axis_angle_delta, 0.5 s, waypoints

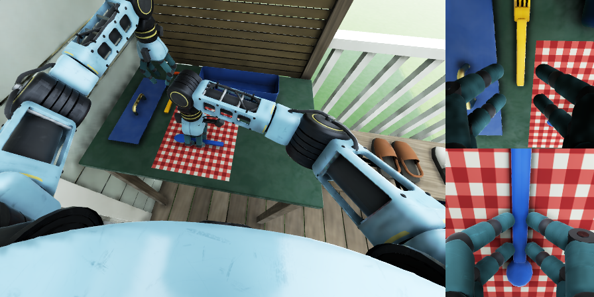R 419 127 840, -1 0 -100, -100 5 1, 10, tips 19 -12 130, 19 14 131, -19 13 131, -19 -13 131. L 599 274 937, 0 0 -100, -7 -100 0, 31, tips 19 23 131, 19 -24 131, -19 -23 131, -19 23 131. Base. Head 6 61. Camera 119 9 1349, 47 5 -88, 11 -99 0

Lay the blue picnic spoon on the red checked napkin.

right position: 0.1 0.0 -0.3; rotation: 0.71 -0.70 0.02 0.3; gripper: 2.4; thumb: 0.0 -0.8 0.1; index: 0.0 0.8 0.0; middle: 0.0 0.8 0.0; ring: 0.0 -0.8 0.0
left position: 0.0 -0.1 0.1; rotation: 0.25 -0.60 -0.76 0.2; gripper: 3.1; thumb: 0.0 0.0 -0.1; index: 0.0 0.0 0.1; middle: 0.0 -0.1 0.1; ring: 0.0 0.0 0.1
base: 0.0 0.0 0.0
